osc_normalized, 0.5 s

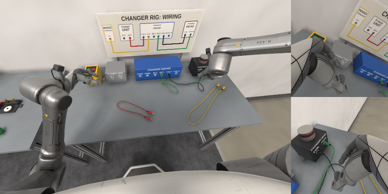R 609 -421 148, 51 20 -84, 13 -98 -15, 10, tips 17 32 122, 18 70 123, 7 47 80, -11 44 71. L 565 170 232, 26 -81 -53, -90 -40 16, 10, tips 17 -32 122, 18 -70 123, 7 -47 80, -10 -43 71. Base. Head -7 53. Camera 128 -10 627, 60 -7 -80, -12 -99 0

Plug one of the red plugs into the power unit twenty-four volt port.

[0.000, -0.004, 0.000, 0.000, 0.000, 0.000, 0.81, 0.000, 0.000, 0.000, 0.000, 0.000, 0.000, 0.000, 0.000, 0.000, 0.000, 0.000, 0.000, -0.169, -0.387, -0.393, 0.246, -0.004, -0.502, 0.80, 0.000, 0.000, 0.000, 0.000, 0.000, 0.000, 0.000, 0.000, 0.000, 0.000, 0.000, 0.000, 0.000, 0.000, 0.000, 0.000, 0.000]
